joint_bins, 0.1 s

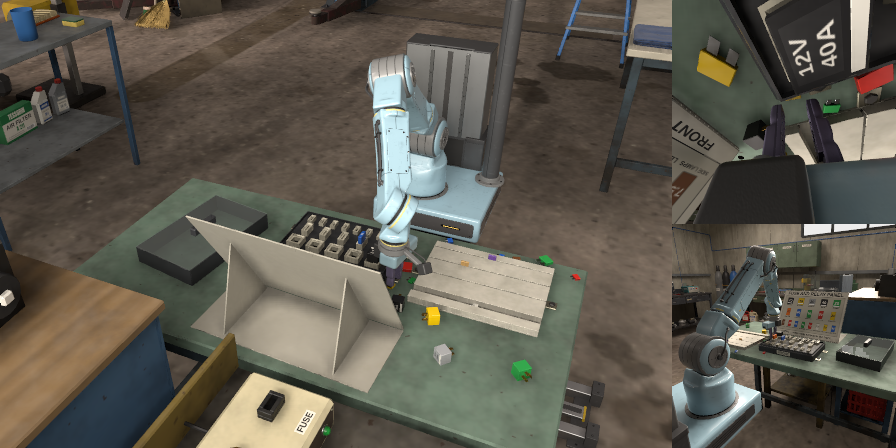R joints 3 43 22 93 -35 57 112, 602 100 27, -1 -1 -100, -98 18 1, 23. Torso joints 489. Base. Camera 1688 454 941, -76 -34 -56, -41 91 -1

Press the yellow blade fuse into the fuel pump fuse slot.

128 129 127 128 128 126 129 82 128 128 128 128
